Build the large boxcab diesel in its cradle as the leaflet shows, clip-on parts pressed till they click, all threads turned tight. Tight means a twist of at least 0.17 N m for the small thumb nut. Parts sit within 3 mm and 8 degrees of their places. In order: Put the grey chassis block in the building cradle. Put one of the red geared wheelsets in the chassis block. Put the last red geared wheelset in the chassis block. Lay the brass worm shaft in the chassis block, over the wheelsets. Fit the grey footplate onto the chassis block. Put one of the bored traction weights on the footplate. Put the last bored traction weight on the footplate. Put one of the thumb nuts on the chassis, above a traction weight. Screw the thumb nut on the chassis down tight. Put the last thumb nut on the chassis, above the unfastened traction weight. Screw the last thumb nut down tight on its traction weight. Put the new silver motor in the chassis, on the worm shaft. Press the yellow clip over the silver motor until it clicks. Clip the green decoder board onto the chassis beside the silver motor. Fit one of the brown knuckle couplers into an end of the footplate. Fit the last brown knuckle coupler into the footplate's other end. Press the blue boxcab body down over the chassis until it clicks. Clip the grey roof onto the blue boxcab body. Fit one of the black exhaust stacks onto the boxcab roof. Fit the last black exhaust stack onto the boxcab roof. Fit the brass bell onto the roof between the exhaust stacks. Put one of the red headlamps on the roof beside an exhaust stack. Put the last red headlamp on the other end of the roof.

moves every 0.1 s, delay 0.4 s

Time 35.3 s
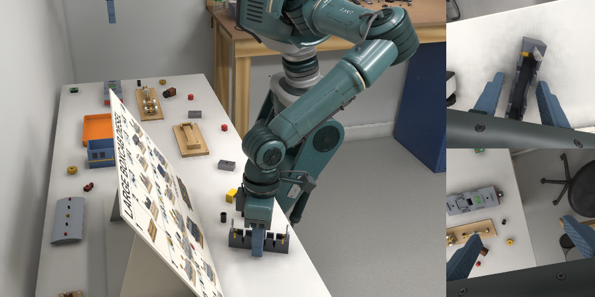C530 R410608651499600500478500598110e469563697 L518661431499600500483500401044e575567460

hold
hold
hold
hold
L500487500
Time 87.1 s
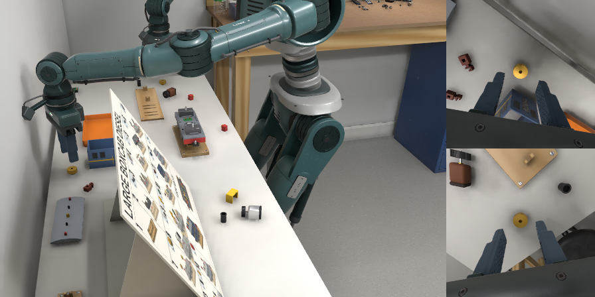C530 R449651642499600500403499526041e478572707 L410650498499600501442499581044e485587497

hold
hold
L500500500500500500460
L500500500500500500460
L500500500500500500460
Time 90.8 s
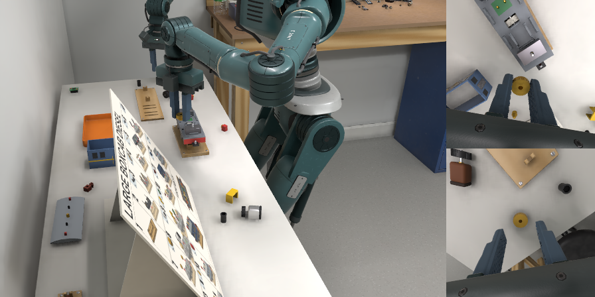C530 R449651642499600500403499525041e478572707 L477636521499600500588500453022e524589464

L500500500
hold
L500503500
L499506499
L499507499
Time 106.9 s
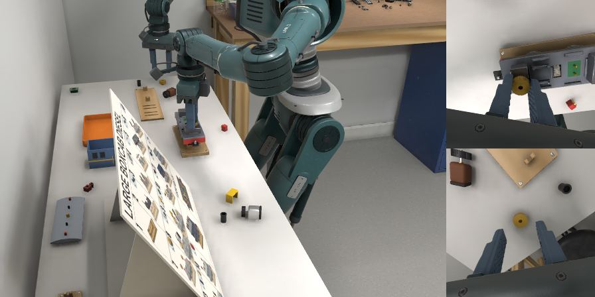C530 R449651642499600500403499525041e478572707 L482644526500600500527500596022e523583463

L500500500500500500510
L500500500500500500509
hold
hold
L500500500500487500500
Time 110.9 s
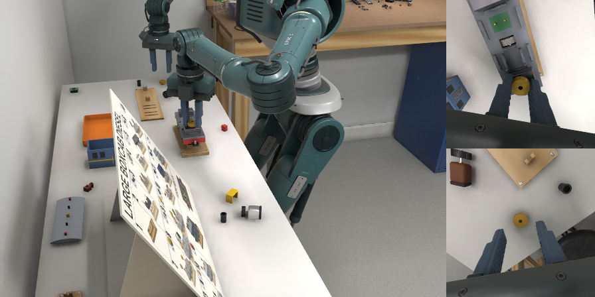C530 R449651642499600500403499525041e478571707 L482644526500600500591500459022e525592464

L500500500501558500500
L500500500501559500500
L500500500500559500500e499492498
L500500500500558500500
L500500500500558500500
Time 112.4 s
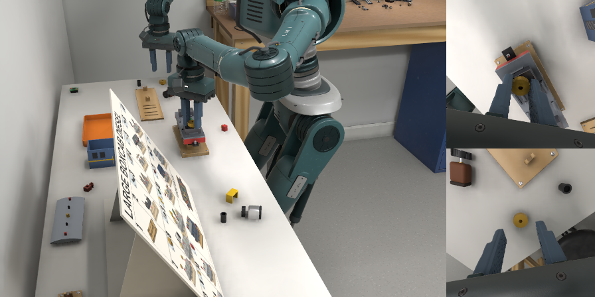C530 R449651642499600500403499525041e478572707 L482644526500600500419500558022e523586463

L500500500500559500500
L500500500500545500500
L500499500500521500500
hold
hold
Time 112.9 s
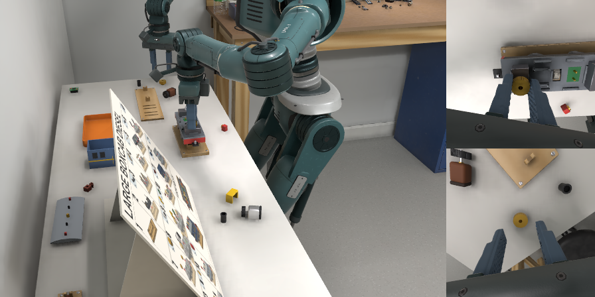C530 R449651642499600500403499525041e478572707 L482644526500600500516500599022e522583463

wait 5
L500499500500500500510
L500499500500500500509
hold
hold
L500500499500487500500
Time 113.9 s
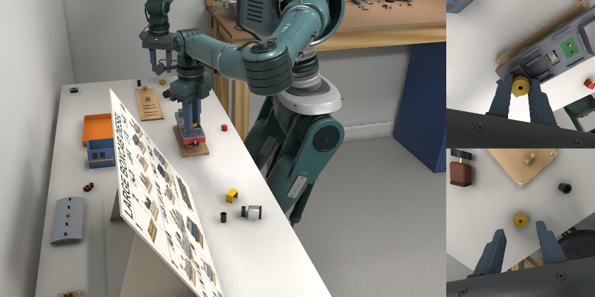C530 R449651642499600500403499525041e478572707 L482644526500600500554500584022e522583463

L500500499500463500500e500498500
L501500500500447500500
L500500501500443500500
L500500500500442500500
L500500500500442500500
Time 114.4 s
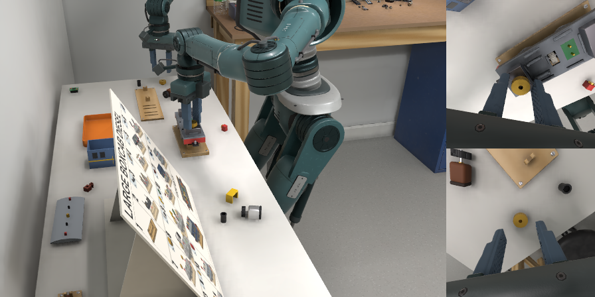C530 R449651642499600500403499525041e478572707 L482644526500600500548500588031e523583463

L501500500500442500500
L500500500500442500500
L500500500500442500500e500502501
L500500500500442500500
L500500500500442500500
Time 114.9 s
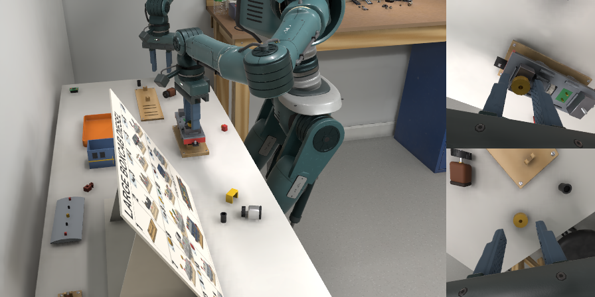C530 R449651642499600500403499525041e478572707 L482644526500600500446500584031e523584463

L500500500500442500500
L500500500500442500500e501502500
L500500501500442500500
L500500500500442500500
L500501500500442499500
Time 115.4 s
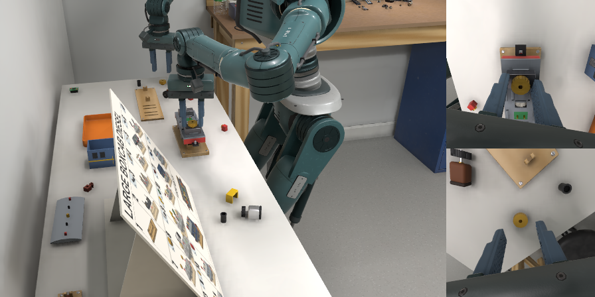C530 R449651642499600500403499525041e478572707 L482644526500600500401500489031e524587463

L500500500500441499500e499503502
L500500500499442500500
L500500500499442500500
L500500500500442500500
L500500500500442500500e501502500
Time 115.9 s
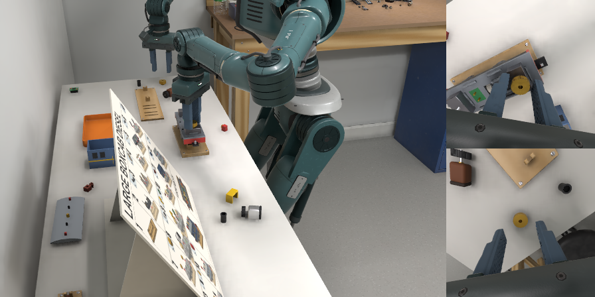C530 R449651642499600500403499525041e478572707 L482644526500600501466501406031e524589463

L500500500499442500500
L500500500499442500500
L500500500500442500500
L500500500500455500469
L500500500500478500500
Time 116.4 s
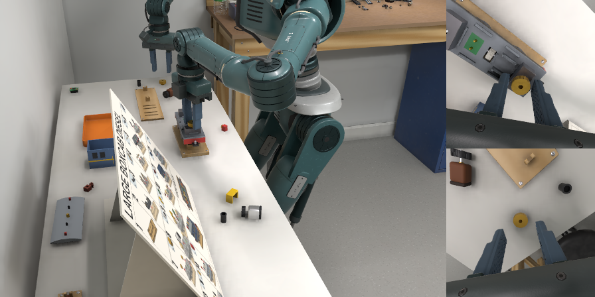C530 R449651642499600500403499525041e478572707 L482644526500600500569501428031e525591464

hold
L500500500
L500500500500514500500e499495499
L500500500500536500500
L500500500500551500500
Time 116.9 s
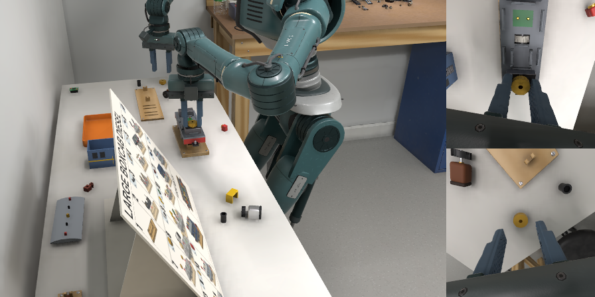C530 R449651642499600500403499525041e478572707 L482644526500600500600500505023e525593464

L500500500500556500500
L500500500501557500500
L500500500501557500500
L500500500500557500500
L500500500500557500500e498493499
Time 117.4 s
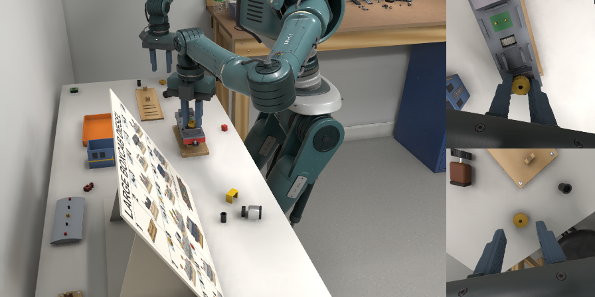C530 R449651642499600500403499525041e478572707 L482644526500600500592500460022e525592464

L500500500501556500500
L500500500501556500500
L500500500501557500500
L500500500501557500500
L500500500501556500500
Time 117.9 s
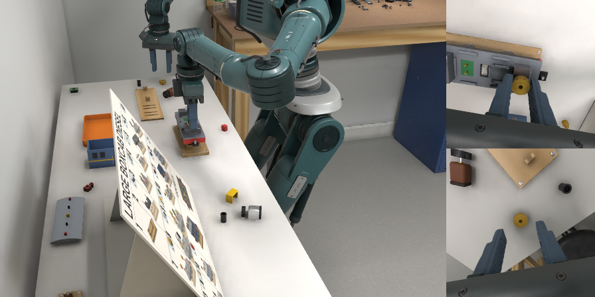C530 R449651641499600500403499525041e478572707 L482644526500600500507500400022e524589464

L500500500501556500500e499493499
L500500500501557500500
L500500500500557500500
L500500500500557500500
L500500500500557500500
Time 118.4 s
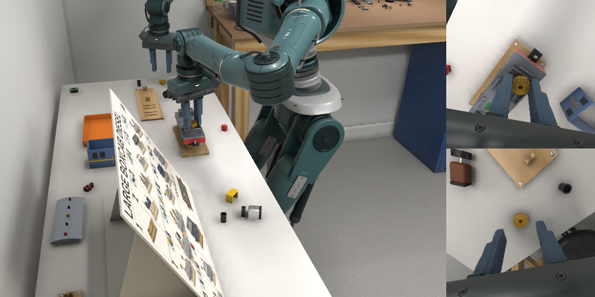C530 R449651642499600500403499525041e478572707 L482644526500600500415500447022e524588463

L500500500500556500500
L500500500500556499500
L500500500500557499500e497493500
L500500500500557500500
L500500500500557500500
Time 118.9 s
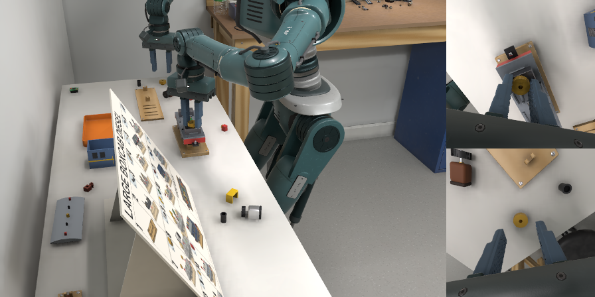C530 R449651642499600500403499525041e478572707 L482644526500600500413500550022e523585463

L500500500500558500500
L500500500500545500500
L500500500500522500500
L500500500500507500500
hold
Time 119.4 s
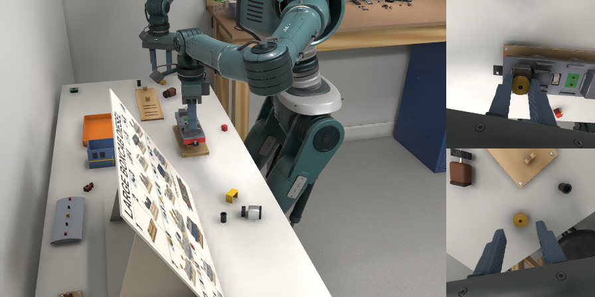C530 R449651642499600500403499525041e478572707 L482644526500600500502500600022e522583463

hold
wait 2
L500501500
hold
hold
L500501500500501500510
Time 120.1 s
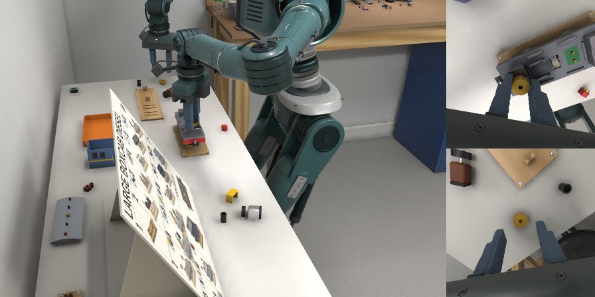C530 R449651642499600500403499525041e478572707 L482644526500600500541500591022e522583463

hold
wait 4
R500514500 L500485500
R500527500e492506494 L501472498500497500500
R500527500e492504494 L505472488500483500500
R500519500500500500460 L511480477500468499500
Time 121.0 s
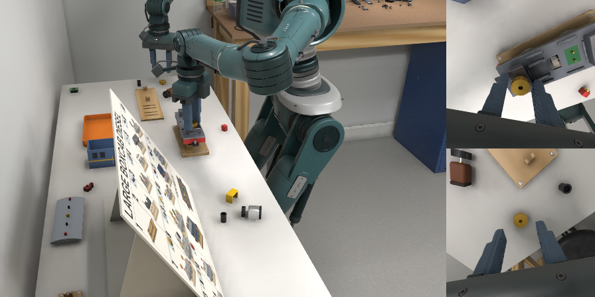C530 R449651642499600500403499525041e478572707 L482644526500600500542500591032e522583463

R500509500500500500460 L516492469500457499500
R500503500500500500460 L518502465499451500500
R500501500500500500467 L518508464499449500500
L518509464500449500503
L518509464500449500500
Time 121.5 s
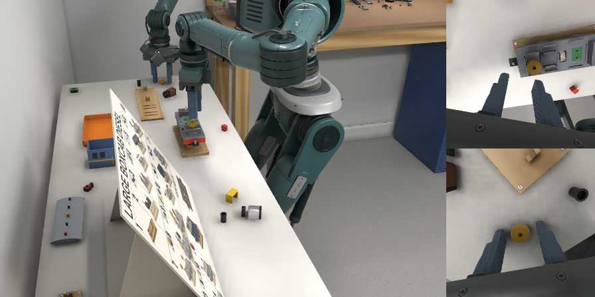C530 R449662642499600500403499525037e475574704 L485633519500600500509500600032e529578460

L518509464500449500500
L518509464500449499500
L518509464500449499500
L518509464499449500500
L518509464499449500500e531494508
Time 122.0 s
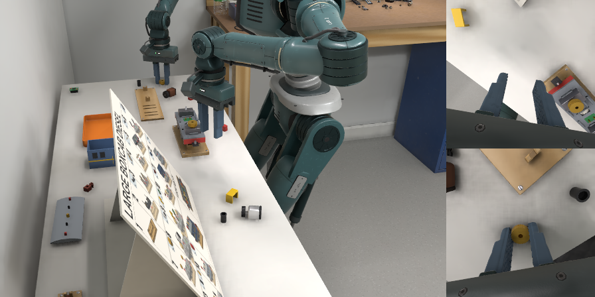C530 R449662642499600500403499525022e475574704 L496637499500600501422500563035e555576457

L518509464500449500500e528498508
L517509464500449500500
L517509464499448500500
R500500500 L519509464499449500503
L518509464499449500500
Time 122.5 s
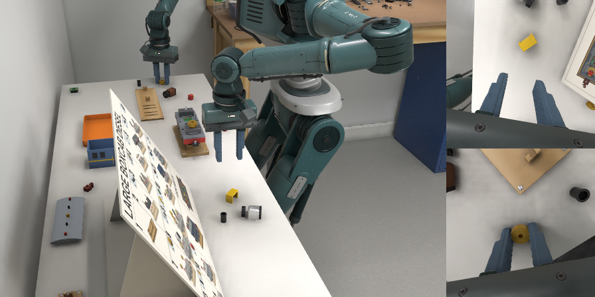C530 R449662642499600500403499525022e475575704 L506642479500600501405500469035e575571460

L517508466499452500500
L510505479500471500500e506501503
L503502494500491500500
hold
hold
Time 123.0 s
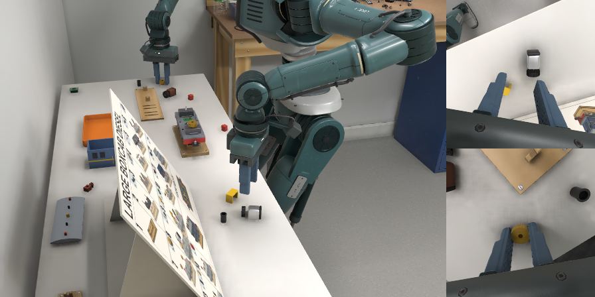C530 R449662642499600500403499525022e475574704 L516647459499600501473500404038e586568465

hold
hold
R500487500 L501499499500499500500
R501475497500497500500 L502499498
R505474484500484500500 L502500499500499500500
R509479469500468500500 L501500500
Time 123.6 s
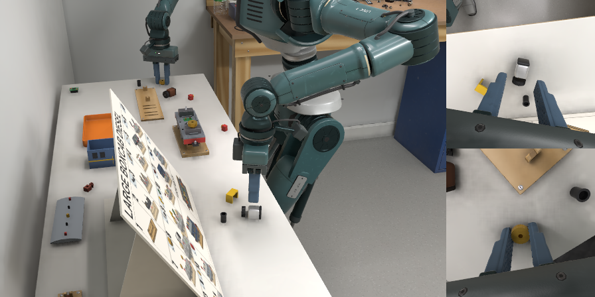C530 R449662642499600500403499525022e475574704 L517648455499600500490500401038e588569466

R512484458500457499500
R514488453500452499500e468490464
R514490452499450500500e469491458
R514490452499450500500e472492455
R514490451500450499500e474493453
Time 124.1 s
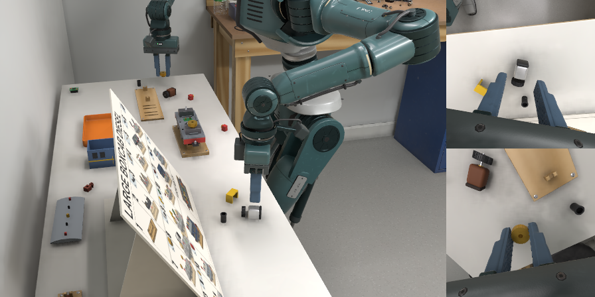C530 R451652634499600500400499500022e472571702 L518648455499600500491500400038e588568466

R514490451500450499500e478494450
R514490452499450500500e483494450
R514490452499449500500e487494449
R514490452499450500500e491496448
R514490451499450500500e494498451
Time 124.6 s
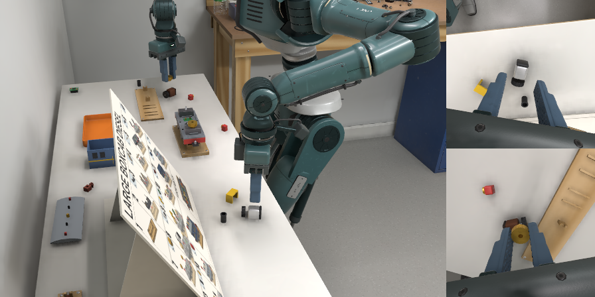C530 R459646608500600501442501418022e456566678 L518648455499600500491500400038e589569466

R514490451499449500500e498498451
R514491451500449500500e502498450
R514491452500450500500e505501452
R513493454499452500500e507503457
R511504463499461500500e507506466
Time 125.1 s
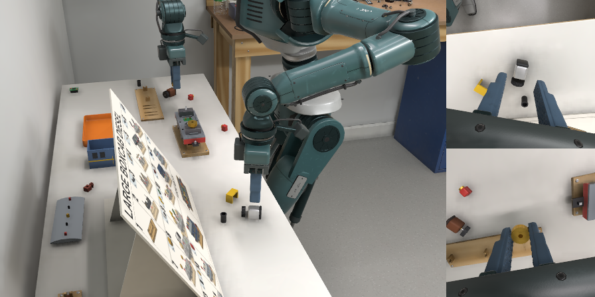C530 R467640580499600501535501406022e449564649 L518648455499600500491500400038e588568466

R508512473499472500500
R503510486499485500500
hold
R500500500
R500500500500500500500
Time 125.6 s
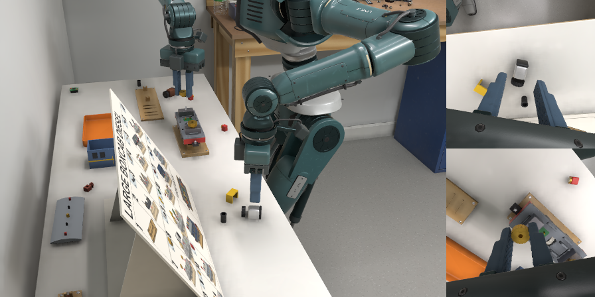C530 R475637555499600501595502469022e452565624 L518648455499600500491500400038e589569466

hold
hold
R499502500
R499505500
R500506500
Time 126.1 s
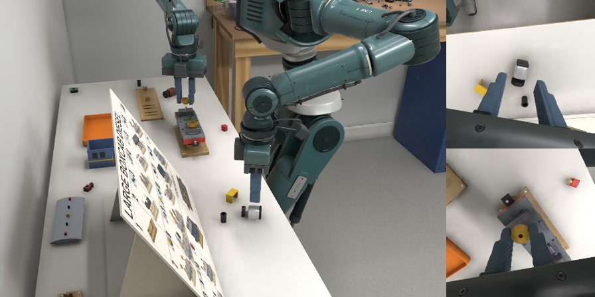C530 R476640551498600500598501482022e453567621 L518648455499600500491500400038e589569466

R500506500
R500506500
R500506500
R499504500
hold
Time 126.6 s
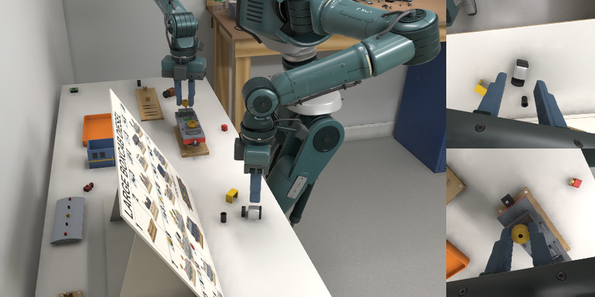C530 R475642551499600500598501482022e453568620 L518648455499600500491500400038e589569466

hold
R500501500501525500500
R500501500501549500500e500499500
R500501501501556500500
R500501501501557501500
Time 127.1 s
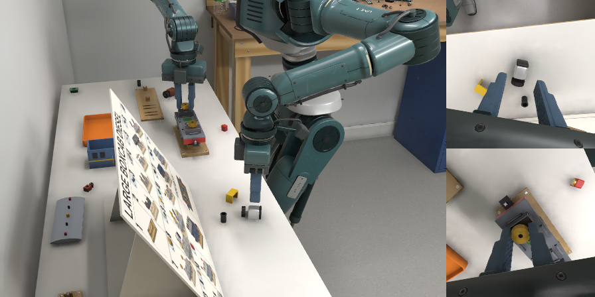C530 R475644551499600500598501482022e453569620 L518648455499600500491500400038e589569466

R500501501501557501500e501496498
R500501501501557500500
R500501500501557500500
R500501500502557500500e501498498
R500501500502557500500
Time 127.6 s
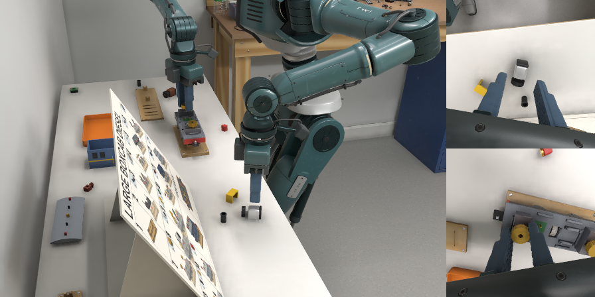C530 R475644551499600500555501417022e453570620 L518648455499600500491500400038e588568466

R501501500502557500500
R501501500501558500500e500498500
R501501500501558500500
R501501500501557500500
R500501500500557499500e500496501
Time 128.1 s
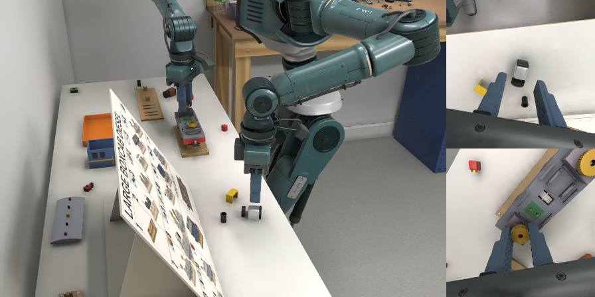C530 R475644551500600501452501412022e453568620 L518648455499600500491500400038e589569466

R500501500500557499500
R500501500501557500500
R500501500501557500500
R500501500500557500500e501497498
R500501500500557500500
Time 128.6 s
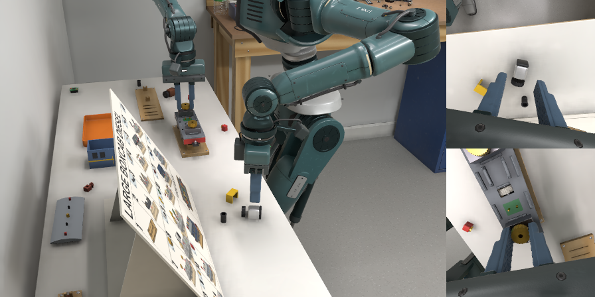C530 R475644551501600500400501503022e453567620 L518648455499600500491500400038e588568466

R500501500500557500500e501495499
R500501500500557500500
R500501500501557500500e501495499
R500501500501557500500
R500501500500553500500
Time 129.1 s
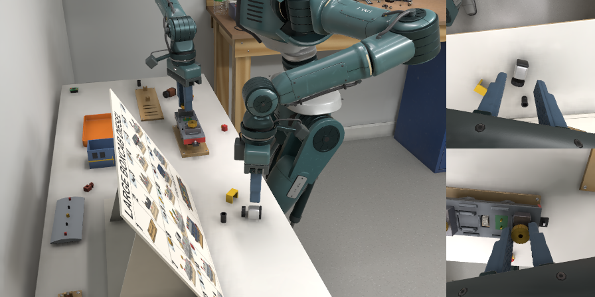C530 R475644551500600499457501590022e453565620 L518648455499600500491500400038e589568466

R500501500500533500500e501496499
hold
hold
R500501500500500500500
hold
